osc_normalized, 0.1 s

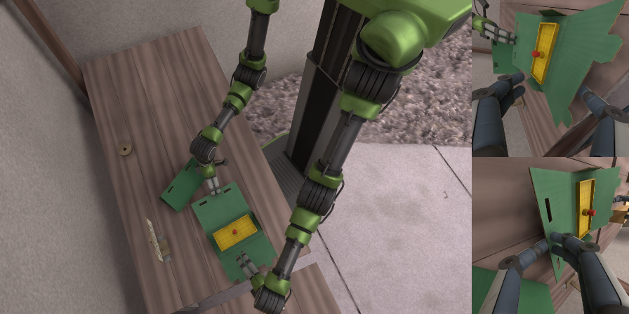R 503 54 897, 19 63 -75, 15 74 66, 0, tips 0 -9 145, 12 8 147, -12 8 146. L 557 356 913, -5 -81 -58, -13 58 -80, 80, tips 0 49 146, 12 -48 147, -12 -48 147. Base. Camera 639 476 2194, -20 -35 -91, -82 57 -3

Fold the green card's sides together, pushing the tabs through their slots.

[0.001, 0.009, 0.019, -0.004, -0.007, 0.000, 1.00, 0.000, 0.000, 0.000, 0.000, 0.000, 0.000, 0.000, 0.000, 0.000, 0.002, -0.009, 0.018, -0.006, 0.009, -0.007, -0.28, 0.000, 0.000, 0.000, 0.000, 0.000, 0.000, 0.000, 0.000, 0.000, 0.000, 0.000, 0.000]
